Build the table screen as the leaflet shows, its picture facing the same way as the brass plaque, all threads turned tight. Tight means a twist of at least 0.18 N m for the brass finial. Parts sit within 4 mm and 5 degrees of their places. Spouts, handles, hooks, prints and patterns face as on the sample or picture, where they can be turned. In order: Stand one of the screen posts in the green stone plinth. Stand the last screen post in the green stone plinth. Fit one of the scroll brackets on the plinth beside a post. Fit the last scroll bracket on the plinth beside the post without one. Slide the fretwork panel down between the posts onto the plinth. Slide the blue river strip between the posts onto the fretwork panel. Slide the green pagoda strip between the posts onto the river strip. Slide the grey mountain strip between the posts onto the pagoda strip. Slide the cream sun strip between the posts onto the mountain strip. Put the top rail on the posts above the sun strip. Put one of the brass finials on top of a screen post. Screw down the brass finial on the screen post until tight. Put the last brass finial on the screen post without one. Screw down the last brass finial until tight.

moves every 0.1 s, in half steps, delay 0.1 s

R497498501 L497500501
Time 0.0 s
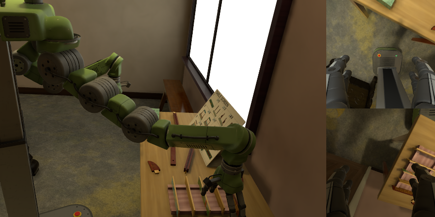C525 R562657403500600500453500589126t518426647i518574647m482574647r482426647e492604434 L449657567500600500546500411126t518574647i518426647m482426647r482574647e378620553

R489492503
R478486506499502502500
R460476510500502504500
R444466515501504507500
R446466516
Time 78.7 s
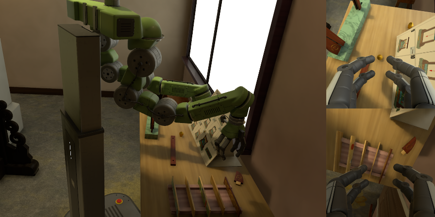C525 R584655476500600500591500541054t518465647i518535647m482535647r482465646e514620493 L552671581486585552597501524024t519520646i518480647m482480647r482520646e485612568

hold
R504504502500492500500
R511512506500484500500
R519522508500468500500e512506502
R524528511500454500500e514500503
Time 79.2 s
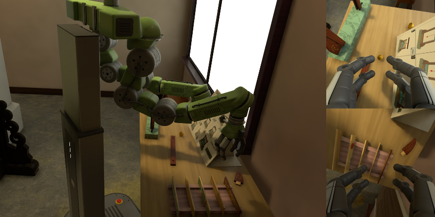C525 R585656476499600500589500546054t518465647i518535647m482535647r482465646e515621493 L552671581487585552597501524024t519520646i518480647m482480647r482520646e485612568

R525530513500446500500e516502504
R525530513499442497500e515506501
R523528512499440497500
R522526514501440498500
R522526514501440498500
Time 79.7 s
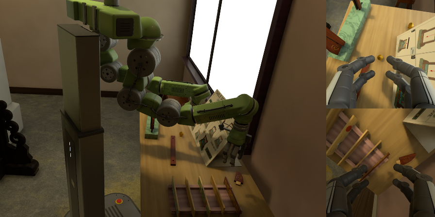C525 R592665479499600499557501582054t518465647i518535647m482535647r482465646e518621494 L552671581487585552597501524024t519520646i518480647m482480647r482520646e485612568

R520526513501442498500
R519522515499442497500
R518522517498440499500
R518522517500440500500
R518524517500440500500
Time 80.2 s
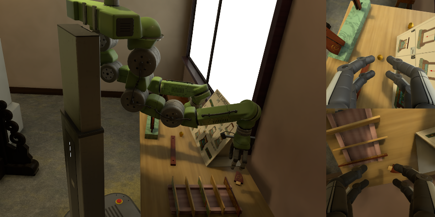C525 R598671483500600500507501600054t518465647i518535647m482535647r482465646e522622494 L552671581487585552597501524024t519520646i518480647m482480647r482520646e485612568

R518524517501440498500
R518524517501440498500
R517524519501442498500
R519522519499442497500
R521524520499440497500
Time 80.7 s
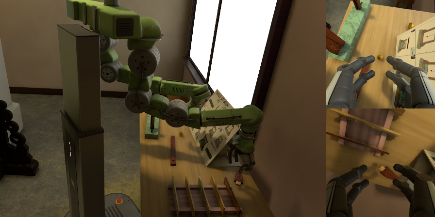C525 R603679487500600500454500589054t518465647i518535647m482535647r482465646e527622495 L552671581487585552597501524024t519520646i518480647m482480647r482520646e485612568

R522528523500440500500
R522530523500442500500
R522528523501446498500
R517524519501456498500
R511522513499470497500
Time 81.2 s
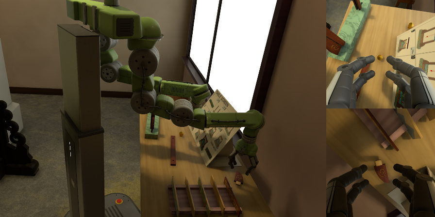C525 R610687493499600500415499553054t518465647i518535647m482535647r482465646e532622497 L552671581487585552597501524024t519520646i518480647m482480647r482520646e485612568

R502524508499484497500
R498524504
R497516501
hold
hold
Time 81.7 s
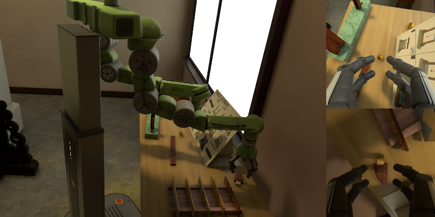C525 R611693495500600500408500540054t518465647i518535647m482535647r482465646e534624498 L552671581487585552597501524024t519520646i518480647m482480647r482520646e485612568

R497496501500500500500
R497500501
R497514501
R498532499500498500500
R497548501
R497556501
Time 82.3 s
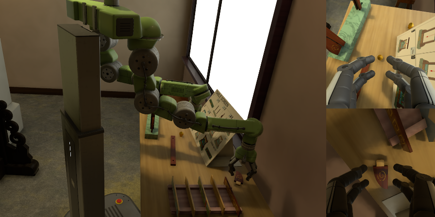C525 R612698495500600500408500539054t518465647i518535647m482535647r482465646e534625498 L551671581487585552597501524024t519520646i518480647m482480647r482520646e485612568

R497548501
R497528501
R497510501
hold
hold
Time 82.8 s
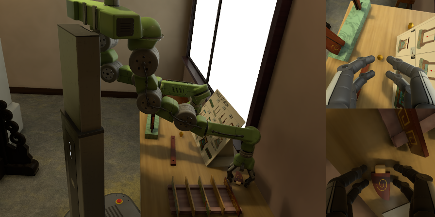C525 R611707495500600500408500539054t518465647i518535647m482535647r482465646e536628498 L552671581487585552597501524024t519520646i518480647m482480647r482520646e485612568

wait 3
R498500499
hold
hold
Rt500503500i500497500m500497500r500503500
Rt500509500i500492500m500492500r500508500
Rt500513500i500488500m500488500r500512500
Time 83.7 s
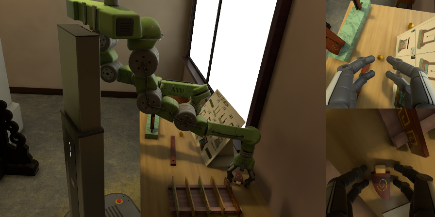C525 R612707495500600500408500539054t518465647i518535647m482535647r482465646e536627498 L551671581487585552597501524024t519520646i518480647m482480647r482520646e485612568

Rt500513500i500488500m500488500r500512500
Rt500512500i500488500m500488500r500512500
Rt500506500i500489500m500500499r500499500
Rt500504499i500495500m500500499
Rm500497499r500502499
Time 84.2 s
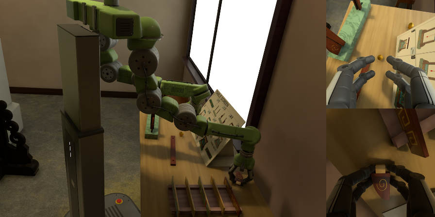C525 R612706495500600500408500539021t518483647i518520647m482528648r482474648e536627498 L551671581487585552597501524024t519520646i518480647m482480647r482520646e485612568

R497500501t500507497i500494497m500488497r500512497
Rt500511496i500486495m500480495r500520495
Rt500514494i500481492m500475492r500524492
hold
Rt500513495
Rm500477493
hold
R497498501
R497488501
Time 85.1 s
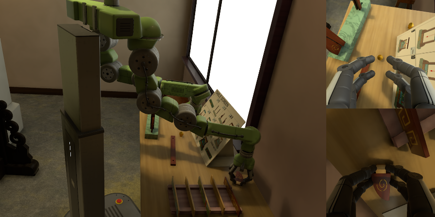C525 R612707495500600500408500539016t518485646i518517646m482527647r482476647e536628498 L552671581487585552597501524024t519520646i518480647m482480647r482520646e485612568

R497474501
R500452500
R497434501
R496424500
R497426501
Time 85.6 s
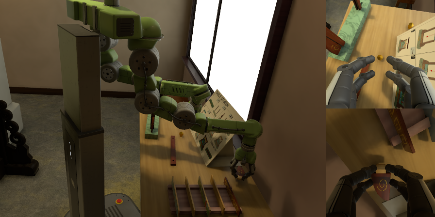C525 R612696495501600500408500539016t518485646i518517646m482527647r482476647e534626498 L552671581487585552597501524024t519520646i518480647m482480647r482520646e485612568

R497444501
R497464501
R497482501
hold
hold
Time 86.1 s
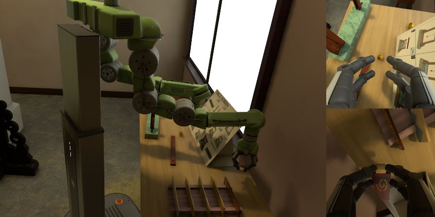C525 R611686495500600500408500539016t518485646i518517646m482527647r482476647e534622498 L552671581487585552597501524024t519520646i518480647m482480647r482520646e485612568

R497496501e507488499
R497488501e504482500 L497490501
R497474501500500500500e507474499 L497476501e504480500
R496462500e504462500 L496460500e503466499
R497446501e504448500 L496448500e503450499
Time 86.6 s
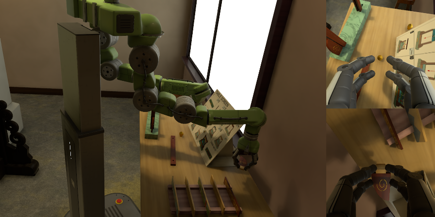C525 R611683495500600500408500539016t518485646i518517646m482527647r482476647e534619498 L552668581487585552597501524024t519520646i518480647m482480647r482520646e485609568

R497438501e503444499 L496440500e503444499
R497438501e504446500 L496438503e503446499
R497446501e504450500 L497444501e504450500
R496452500e503454499 L497454501e504452500
R497452501e503454499 L497456501e503454499
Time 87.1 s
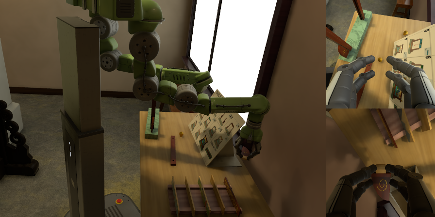C525 R611668495500600500408500539016t518485646i518517646m482527647r482476647e534605498 L551653581487585552597501524024t519520646i518480647m482480647r482520646e485596568

R497458501e504456500 L497458501e503456499
R497470501e504462500 L496470500e503464499
hold
hold
hold
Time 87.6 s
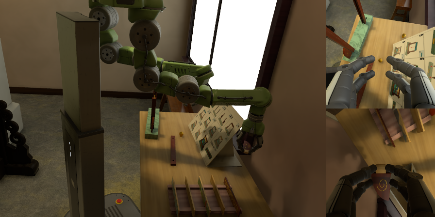C525 R611661495500600500408500539016t518485646i518517646m482527647r482476647e534595498 L551646581486585552597501524024t519520646i518480647m482480647r482520646e485587568

L499496502
hold
R493492501 L498494499t500502500i500498500m500498500r500502500
R486480501502500496500 L506484497496498498500
R472464505502498492500 L517466493492498498500
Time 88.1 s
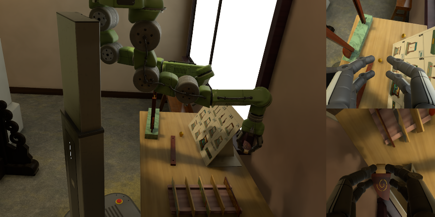C525 R611660495500600500408500539016t518485646i518517646m482527647r482476647e534596498 L552646581487585551597501524025t519520646i518479647m482479647r482520646e485587568

R455440512502496488500t500512495i500481492 L533442493487494500500
R444420519502496483500 L544418499480492498500
R445408534505496478500 L547404514475490496500e548444524
R453410552506494476500 L540404531471490495500
R471422573507492474500 L533406548467488493500
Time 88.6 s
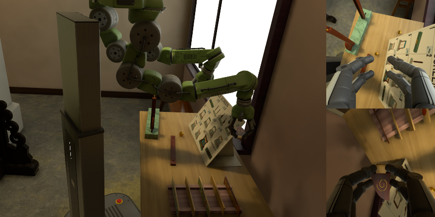C525 R600642500516599504408513536016t518485646i518517646m482527647r482476647e517596499 L562628581485592536595503530027t519521646i518478647m482478647r482521646e494576570

R490436590508492473500 L528408561467486493500
R501454603508492473500 L522414572468486492500
R505470608511492472500e488508509 L517418578466486491500e516458570
R504482609512492470500 L509426584466486491500
R501486610513492468500 L502432592467486489500
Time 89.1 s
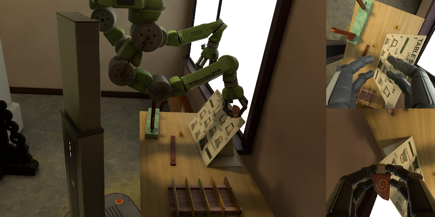C525 R600629526539591512411534531016t518485646i518517646m482527647r482476647e505599502 L570606598490599505591507540027t519521646i518478647m482478647r482521646e500561586

R496490612514492466500 L494444599468488487500
R491494613514492466500 L486458604470488488500
R484498612514492466500 L478478607470488488500
R480500612514492466500 L473496608473488487500
R474500611514490466500 L467516603476490489500
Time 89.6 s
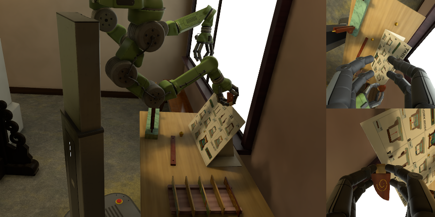C525 R599627555562574525422555531016t518485646i518517646m482527647r482476647e497606504 L568595624501597477587511547027t519521646i518478647m482478647r482521646e499555607

R468500608516490467500 L463530589480490491500
R461500604516492467500 L468530562486494492500
R457500604515492469500 L478522536493496496500
R452500601516490470500 L490510515498498499500
R449500597515490472500
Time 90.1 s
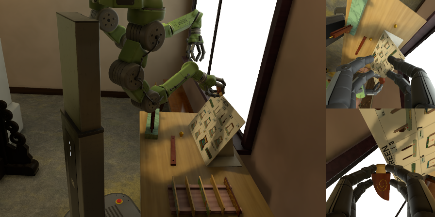C525 R590627584578551537438571533016t518485646i518517646m482527647r482476647e493613503 L561601641508593464585512551027t519521646i518478647m482478647r482521646e493560621

R446500596514492474500
R443498596514492474500
R438496596513492475500
R435496594514494478500 L496498498
R435496590512494482500
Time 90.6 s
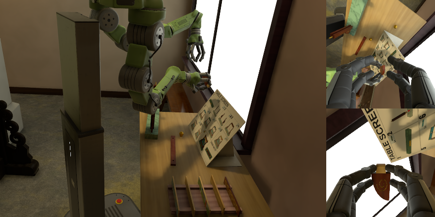C525 R576626610584526548453579539016t518485646i518517646m482527647r482476647e493618508 L561601642508593464585512551027t519521646i518478647m482478647r482521646e493561622

R440496581511494483500
R453494561507496488500
R470496538504496493500
R486498517
hold
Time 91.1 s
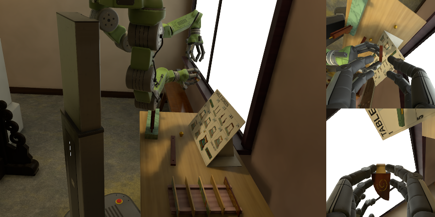C525 R564625627584513552461581543016t518485646i518517646m482527647r482476647e493620519 L561601642508593464585512551027t519521646i518478647m482478647r482521646e493561622

hold
hold
hold
R499498497501500498500
R500498496 L497498496
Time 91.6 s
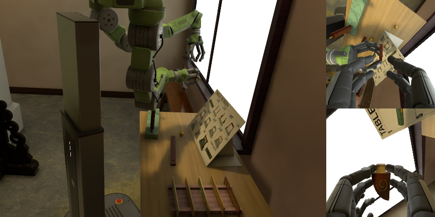C525 R564625627584513552461581543016t518485646i518517646m482527647r482476647e493620519 L561601642508593464585512551027t519521646i518478647m482478647r482521646e493561622

L498498495
hold
hold
hold
L500514491498500499500i500501500m500501500
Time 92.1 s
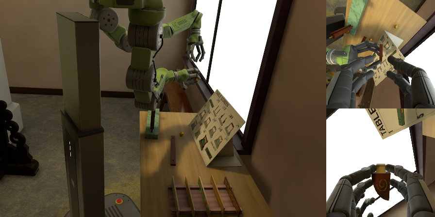C525 R564625627584513552461581543016t518485646i518517646m482527647r482476647e493620519 L561601641508593464585512551027t519521646i518478647m482478647r482521646e493561621

L501532485t500496499i500508498m500508498r500493498
L503548479t500499500i500502500m500502500r500499500
L504554477t500495499i500508498m500508498r500492498e498540487
Re501496503 L503546479t500501501i500498501m500497501r500502501e499534490
L502530483
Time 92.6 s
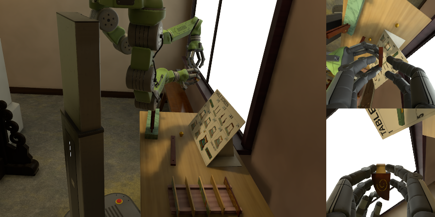C525 R564625627584513552461581543016t518485646i518517646m482527647r482476647e493620519 L562612637508593463585513551018t519518646i518484646m482484646r482517645e493569620

L500514488i500496501m500496501
L498504495
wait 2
R499498497 Lt500497500i500503500m500503500r500498500
Lt500495500i500505500m500505500r500496500
Lt500495500i500505500m500505500r500495500
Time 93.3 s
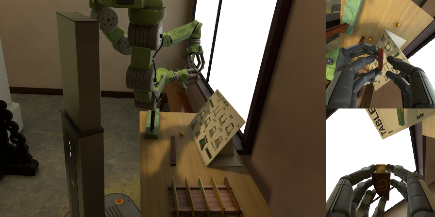C525 R564625627584513552461581543016t518485646i518517646m482527647r482476647e493619519 L563615636509593463585512551023t519520647i518481647m482481647r482520646e493572618

Lt500495500i500505500m500505500r500495500
Ri500480491 Lt500495500i500506500m500505500r500495500
Lt500495500i500505500m500505500r500495500
Lt500495500i500506500m500505500r500495500
Lt499500500i500501500m500505500r500495500
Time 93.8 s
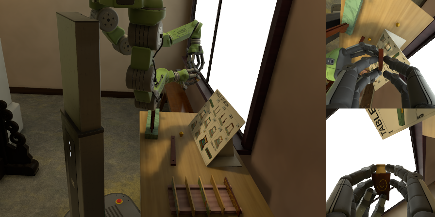C525 R564625627584513552461581543016t518485646i518517646m482527647r482476647e493619519 L563615636509593463585512551008t519512647i518488647m482488647r482512646e493572618

Lm500505500r500495500
Lt500500499m500505500r500495500
Lt500492497i500512495m500508496r500492496
Lt500481491i500527486m500522487r500478487
Lt500474486i500536477m500533477r500468478
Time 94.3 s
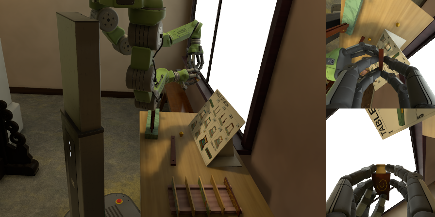C525 R564625627584513552461581543016t518485646i518517646m482527647r482476647e493619519 L563615636509593463585512551005t518511647i518490647m482494646r482506646e493572618

Lt500477487i500532480m500529481r500473482
Lt500484492i500524487m500521488r500481489
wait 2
Rt500506498i500490496m500488497r500512497
Rt500499500i500499500m500499500r500501500
Ri500501500m500501500r500499500
Rt500499500i500501500m500501500r500499500
Rt500499500i500502500m500502500r500499500
Rt500498500i500502500m500502500r500498500
Rt500488500i500510500m500508500r500491500
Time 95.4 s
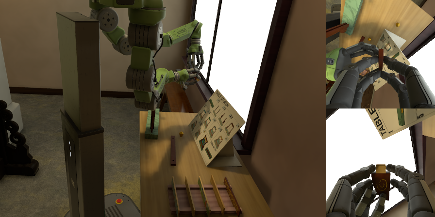C525 R564625627584513552461581543021t518483646i518520646m482530647r482473647e493619519 L563615636509593463585512551004t518510646i518490647m482495645r482505645e493572618

Rt500485500i500513500m500510500r500490500
Rm500507500r500493500
Rm500501500r500499500
Rm500498499r500502499
Rm500496499
R494498494t500498500i500502500m500498500r500500499
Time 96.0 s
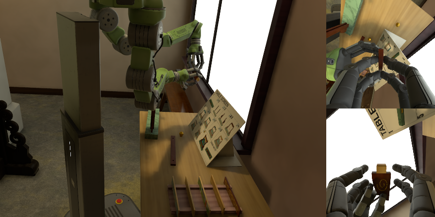C525 R564625627584513552461581543049t518467646i518533646m482536646r482466647e493619519 L563615636509593463585512551004t518510646i518490647m482495645r482505645e493572618

R485496490i500502500r500499500
R471494482t500498500
R456492472
R453492470
R463494475
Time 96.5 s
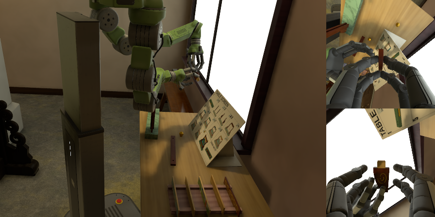C525 R557624623584513552461581543053t518465646i518534646m482535647r482465646e492620515 L563615636509593463585512551004t518510646i518490647m482495645r482505645e493572618

R479496484
hold
hold
R500498500
hold
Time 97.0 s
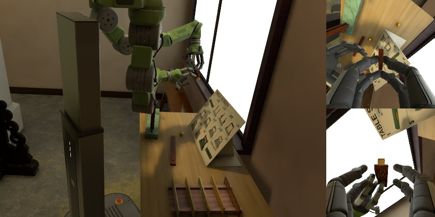C525 R553623620584513552461581543053t518465646i518534646m482535647r482465646e490620511 L563615636509593463585512551004t518510646i518490647m482495645r482505645e493572618

hold
hold
R495498497
hold
hold
hold
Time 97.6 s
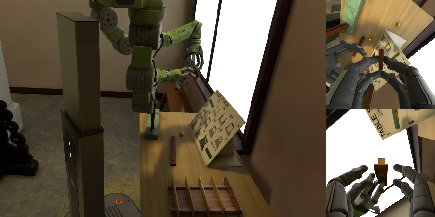C525 R553623620584513552461581543053t518465646i518534646m482535647r482465646e490620511 L563615636509593463585512551004t518510646i518490647m482495645r482505645e493572618

L491504513502494501500
L480510528504484502500
L461520547509470505500
L441528561511458508500
L426536560514450512500
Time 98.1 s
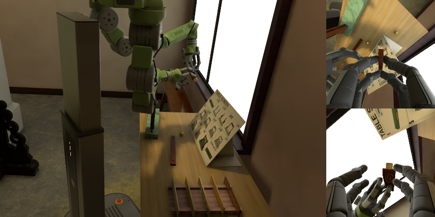C525 R553623620584513552461581543053t518465646i518534646m482535647r482465646e490620511 L557618644512594469576512564004t518510646i518490647m482495645r482505645e490576620

L418540553515444515500t500480490i500529484m500525485r500476486
L416540541514442517500t500477488i500533480m500529481r500472482
L417538535512442516500t500474485i500537476m500533477r500468478e451536485
Re501502503 L420536529510442519500t500471482i500541471m500537472r500465474e456524485
L424534527507442520500t500469479i500544466m500540468r500461469e464518487
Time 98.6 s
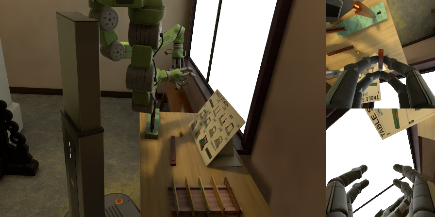C525 R553623620584513552461581543053t518465646i518534646m482535647r482465646e490620511 L536629657511598486533510594003t518509646i518490647m482495645r482505645e475588617

L426536523505444521500t500468478i500545464m500541466r500460467e468516492
Re501502503 L426532523505444521500e472510494
Re501508503 L425534521502442522500e473504495
L426534519500442521500t500471482i500543469m500538471r500464472e478502502
Re501500503 L426532519497442521500t500472483i500542470m500537472r500464473e479494505
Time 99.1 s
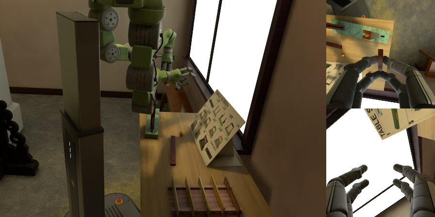C525 R553623620584513552461581543053t518465646i518534646m482535647r482465646e490621511 L516638664498600491479508597002t518509646i518490646m482496645r482505645e466592614

Re501502503 L427532517496442520500t500478488i500535478m500530480r500471481e481492510
Re501504503 L427532517494444519500t500484492i500527485m500522487r500479488e481492515
Re501504503 L425532516490444518500t500485493i500525487m500520489r500481490e481492519
L422534517489442517500e480496523
Re499502502 L422534517489442517500e478494527
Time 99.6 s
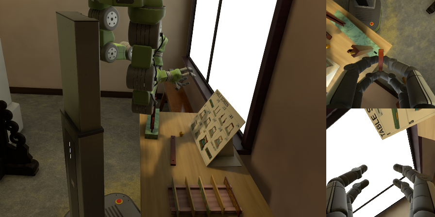C525 R553623620584513552461581543053t518465646i518534646m482535647r482465646e490622511 L497647668488597481432506573003t518510646i518490647m482495646r482505645e460591617

L420534518487442516500e477498530
L418536517486444513500e473500533
L415538518484444512500e468502537
L413538517484442509500e463504539
L407540515483442507500
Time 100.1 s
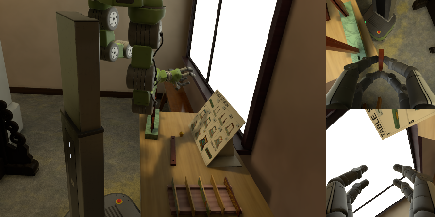C525 R553623620584513552461581543053t518465646i518534646m482535647r482465646e490622511 L475657673491592462404503528004t518510646i518490647m482495646r482505645e453591625

Re501490503 L403542515481444506500
L402544517482450504500
L407542515486456501500t500482491i500527486m500523487r500478488
L428534511490468501500t500483491i499526486m500522487r500479488
L453518506495480502500t500484492i499524487m500520488r500481489
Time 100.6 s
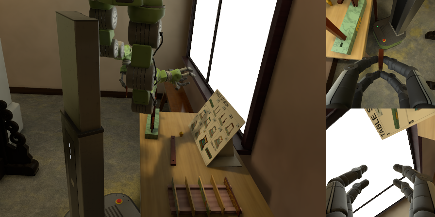C525 R553623620584513552461581543053t518465646i518534646m482535647r482465646e490621511 L451669677510584447402500481003t518510646i518490647m482495646r482505645e440594635

L477506501500490500500
hold
L500498496502500501500
hold
B500500499
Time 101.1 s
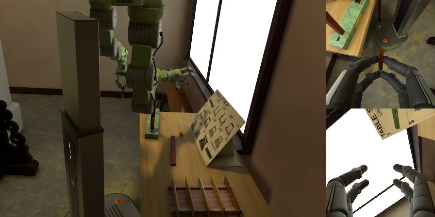C525 R553623620584513552461581543053t518465646i518534646m482535647r482465646e490621511 L447670678514584447403500475004t518510646i518490647m482495645r482505645e436595637

B503498490
B509495473
B515492455
B519491442
B520490438
